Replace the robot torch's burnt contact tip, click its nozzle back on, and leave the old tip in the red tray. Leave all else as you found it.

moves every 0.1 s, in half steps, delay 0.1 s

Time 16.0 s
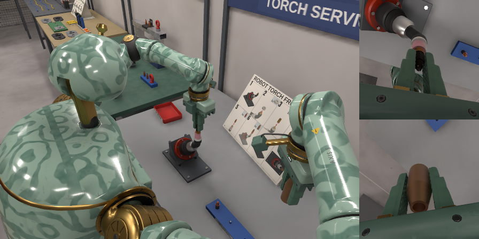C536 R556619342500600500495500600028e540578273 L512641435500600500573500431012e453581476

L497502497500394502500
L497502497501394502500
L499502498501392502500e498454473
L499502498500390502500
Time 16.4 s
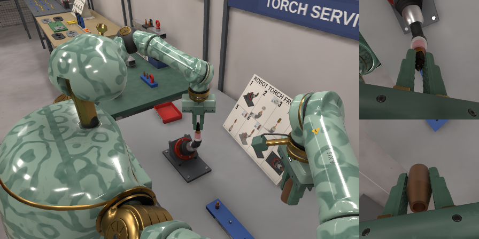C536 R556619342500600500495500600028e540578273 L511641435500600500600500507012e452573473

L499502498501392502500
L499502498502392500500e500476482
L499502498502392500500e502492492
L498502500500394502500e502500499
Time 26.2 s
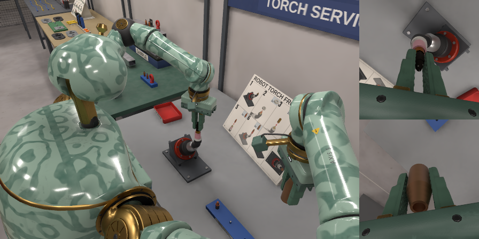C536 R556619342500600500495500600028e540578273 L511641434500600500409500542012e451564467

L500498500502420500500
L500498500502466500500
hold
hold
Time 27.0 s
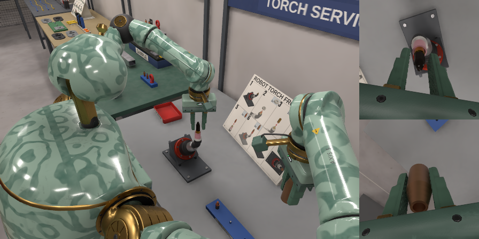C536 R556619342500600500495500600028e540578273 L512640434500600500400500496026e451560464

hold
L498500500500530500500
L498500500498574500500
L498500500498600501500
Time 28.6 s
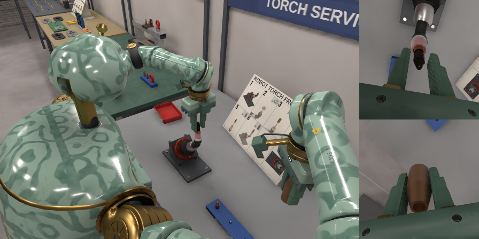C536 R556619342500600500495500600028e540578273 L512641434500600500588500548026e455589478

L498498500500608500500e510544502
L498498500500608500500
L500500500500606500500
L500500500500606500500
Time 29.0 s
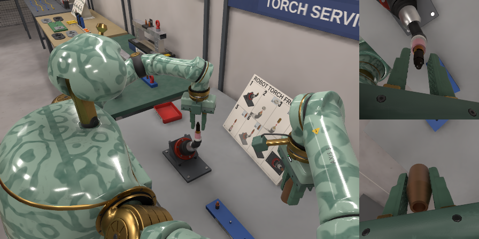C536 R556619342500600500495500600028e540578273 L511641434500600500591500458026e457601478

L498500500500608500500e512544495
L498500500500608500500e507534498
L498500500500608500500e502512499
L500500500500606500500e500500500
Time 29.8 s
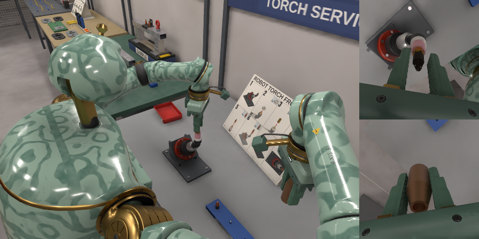C536 R556619342500600500495500600028e540578273 L511641434499600500448500414026e459607478

L499500498498608500500
L498498500498608500500
L498498501500608498500
L500500500500578498500
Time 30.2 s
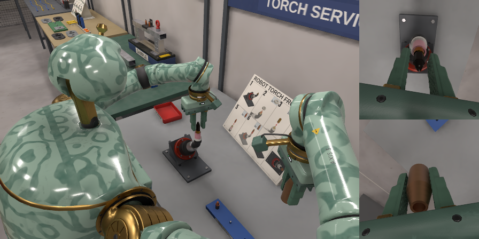C536 R556619342500600500495500600028e540578273 L511641434500600500404500471026e460610477

L500500498500534500500
hold
L498500500500500500474
hold
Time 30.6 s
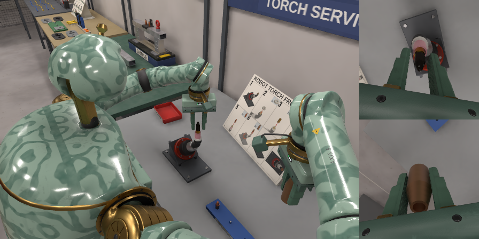C536 R556619342500600500495500600028e540578273 L511641434500600500400500496023e460613476

hold
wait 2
L500500502502470500500
L500500502502426500500
L500500502500400500500
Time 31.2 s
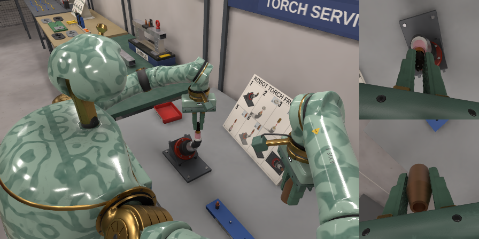C536 R556619342500600500495500600028e540578273 L511641434500600500401500487012e460612477

L500500500502392500500
L498500500501390502500e493460504
L498500500500390500500
L498500500502390500500
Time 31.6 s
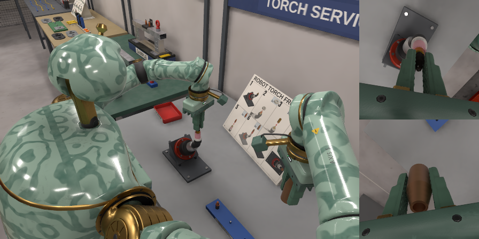C536 R556619342500600500495500600028e540578273 L512641434500600500440500420012e458604478

L496500499500392502500
L496500499500394502500
L497500497501394502500
L497500497500392502500
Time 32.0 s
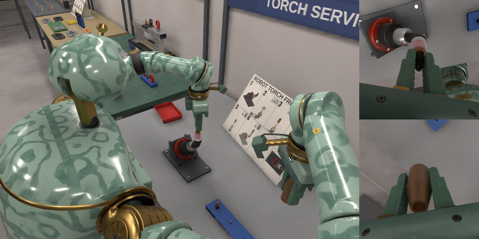C536 R556619342500600500495500600028e540578273 L512641435500600500520500402012e456595479

L497500497500392502500
L497500497500392502500
L497500495500390502500
L497500495500390502500
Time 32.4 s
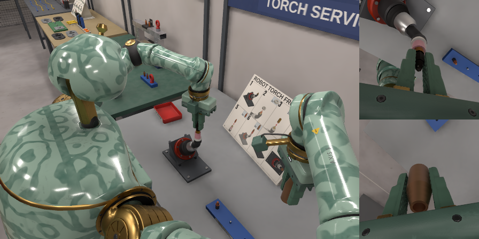C536 R556619342500600500495500600028e540578273 L512640435501600500586500449012e454585477

L497500495500392502500
L499500496500392502500
L499500496500392502500
L499500496500392500500
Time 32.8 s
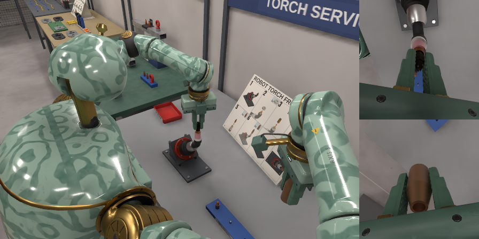C536 R556619342500600500495500600028e540578273 L511640435500600500595500530012e452576474

L499500496500394500500
L501500496500392502500
L501500496500392500500
L500500498502394500500e500476482
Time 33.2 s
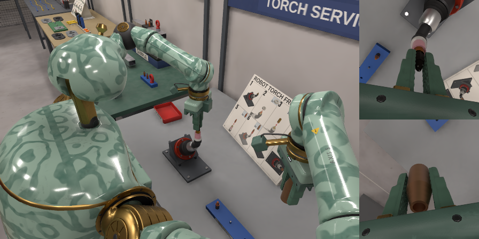C536 R556619342500600500495500600028e540578273 L511640434500600500541500591012e451567469

L502500499502394500500e501494494
L502500499500390500500e500498498
L502500499500392500500e500498498
L502500499502392500500e502500499
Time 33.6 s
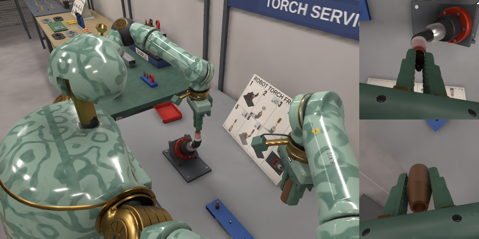C536 R556619342500600500495500600028e540578273 L511640434500600500451500587012e451563467

L502500500502392500500e502502500
L502500500502394500500e500502502
L500500500502392500500e500490490
L500500500502420500500
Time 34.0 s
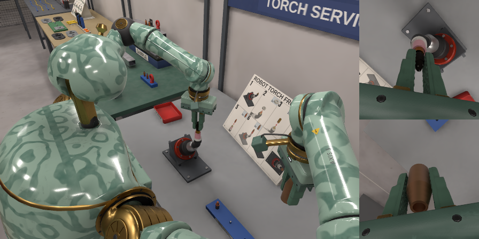C536 R556619342500600500495500600028e540578273 L511640434500600500405500532012e451564467

L500500500502466500500
hold
hold
L500500502502500500514
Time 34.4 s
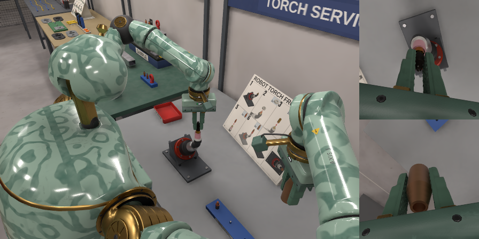C536 R556619342500600500495500600028e540579273 L512640434500600500400500497012e451561465

hold
hold
hold
L499498498500510500500
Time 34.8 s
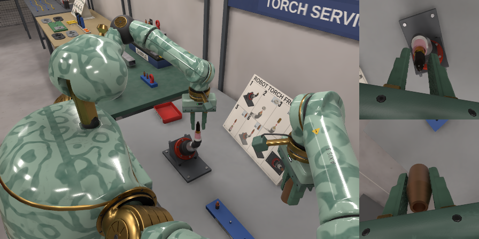C536 R556619342500600500495500600028e540579273 L512640434500600500400500497026e451561465

L499498498500552500500
L498500500498592500500
L500500502498606501500
L500500500500608500500
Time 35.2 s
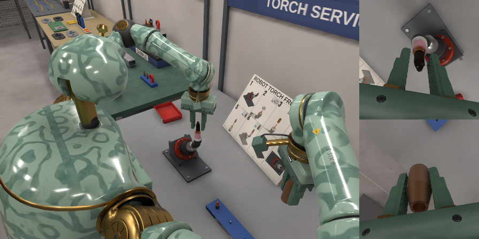C536 R556619342500600500495500600028e540579273 L512640434500600500415500552026e452568470

L499500498500608500500
L499498498498608500500
L500498500498608500500
L498500501500608500500
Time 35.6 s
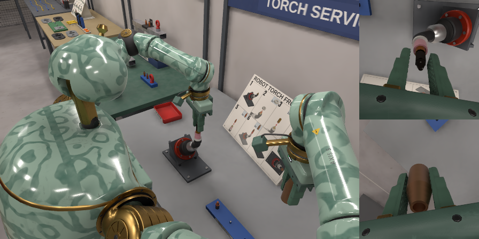C536 R556619342500600500495500600028e540579273 L512640434500600500471500596026e452575474

L498500500500608500500
L500500498500608500500
L500500500500606500500
L498500500500608500500
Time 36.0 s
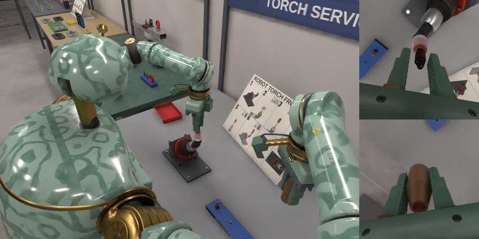C536 R556619342500600500495500600028e540579273 L512640434500600500552500585026e454584477

L498500500500608500500
L500500500500608500500
L500500500500608500500
L499500498500606500500
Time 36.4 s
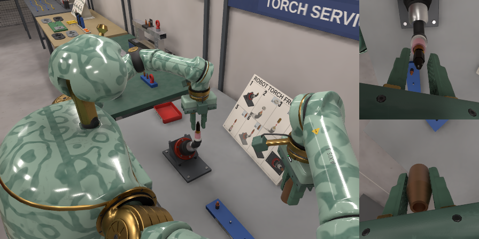C536 R556619342500600500495500600028e540579273 L512640434500600500598500518026e456593478

L498500500500606500500e513546497
L498500500498608500500
L500500500498608500500
L500500500500608500500e510524494
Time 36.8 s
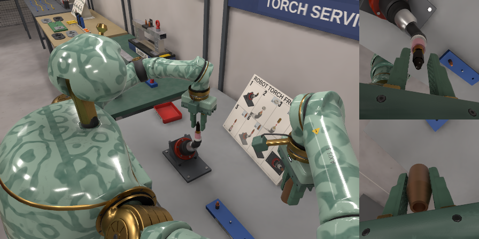C536 R556619342500600500495500600028e540578273 L511640434500600500580500439026e458603478

L498500500500608498500e505512497
L498500500500608498500e500504500
L498500500500608500500e500500500
L498498500500608500500e500498500
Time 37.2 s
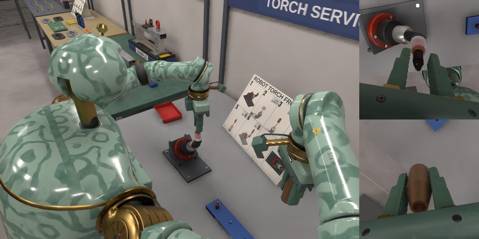C536 R556619342500600500495500600028e540578273 L511640434500600500508500400026e459607478

L500500500500608500500e500500500
L500500500500608500500e500500500
L498500500500608500500e500500500
L498498500498606500500
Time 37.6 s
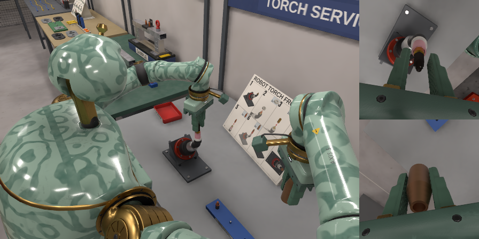C536 R556619342500600500495500600028e540578273 L512641434500600500432500427026e459607478

L498498500498608500500
L500500500500598500500
L500500500500556500500
L498500500500516500500
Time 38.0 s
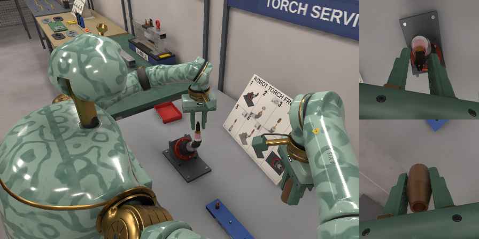C536 R556619342500600500495500600028e540578273 L512641434500600500400500493026e460612477

hold
L498498500500500500474
L500498500
hold
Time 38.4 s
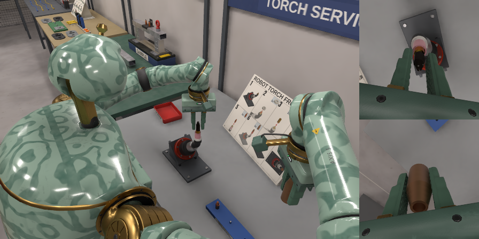C536 R556619342500600500495500600028e540578273 L511641434500600500400500496012e460613477

hold
L500500500500488500500
L500500500500448500500
L500500500502410500500
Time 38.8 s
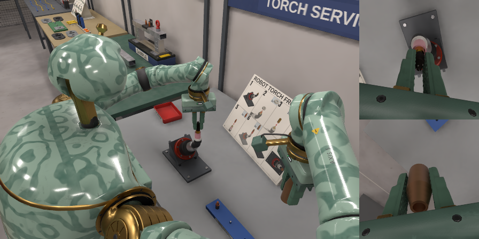C536 R556619342500600500495500600028e540578273 L511641434500600500401500487012e460612477

L500500500502394500500
L500500500500392500500
L498500500500392502500
L498500500501390502500
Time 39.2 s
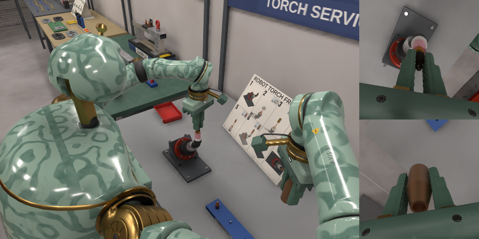C536 R556619342500600500495500600028e540578273 L511640434500600500450500414012e457601479

L499500498501392502500
L499500498500394502500
L499500498500394502500
L499500498501392502500
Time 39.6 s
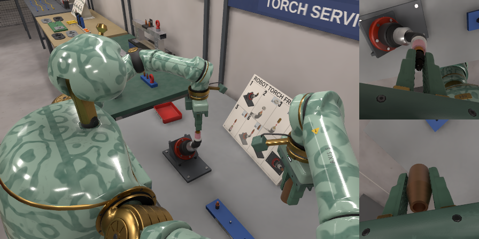C536 R556619342500600500495500600028e540578273 L512640434500600500520500402012e455594479

L499500498501392502500
L499500498500392502500
L499500498500392500500
L499500498501392502500
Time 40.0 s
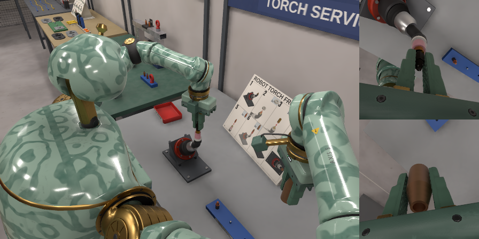C536 R556619342500600500495500600028e540578273 L512640435501600500591500458012e453582476

L499500498500392502500
L499500498500392500500
L499500498502392500500
L499500498502392500500
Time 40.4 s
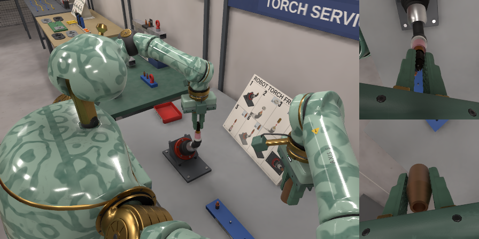C536 R556619342500600500495500600028e540578273 L511640434500600500595500531012e452575474

L499500498500392500500
L499500498500392502500
L500500498501392502500
L500500498502394500500e500480484
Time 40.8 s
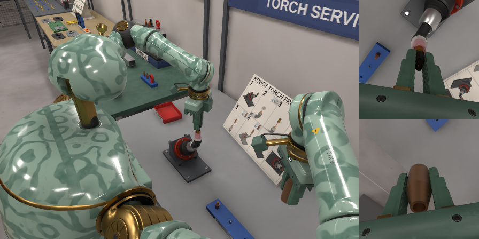C536 R556619342500600500495500600028e540578273 L511640434500600500541500591012e451566469

L500500498502392500500e500498498
L500500498500394500500e501504502
L500500498500392500500e500498498
L500500498502392500500e501496496
